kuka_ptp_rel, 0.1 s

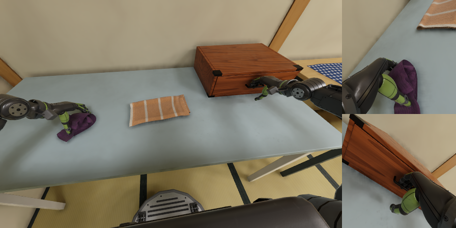R joints 109 85 -121 91 77 -21 17, 537 -518 58, 36 0 -93, 93 -3 36, 58, tips 15 9 124, 21 85 125, 4 79 125, -13 85 121, -28 87 109. L joints 61 75 -64 102 81 -53 3, 493 361 21, 0 0 -100, -92 39 0, 96, tips 15 12 123, 21 -106 124, 4 -107 125, -13 -107 122, -28 -105 102. Torso joints 260. Base. Head -8 49. Camera 93 -10 466, 65 -9 -75, -14 -99 0

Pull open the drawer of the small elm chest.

R: GRIP(66.1)
R: SET_middle({middle_x -1.0, middle_y 1.4, middle_z -0.1})
L: PTP_REL {A1 0.06, A2 -0.19, A3 0.02, A4 -0.21, A5 -0.01, A6 -0.08, A7 -0.06}
